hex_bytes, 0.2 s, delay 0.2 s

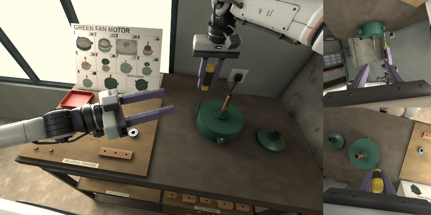R 157 357 423, 0 100 0, -100 0 9, 29. L 8 309 295, 93 6 35, -35 0 94, 60. Base. Head 12 49. Camera 534, 0 75 66, 100 0 0

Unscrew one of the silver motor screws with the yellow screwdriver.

8038007CC800800800FFE800800800800800800888800800800800800
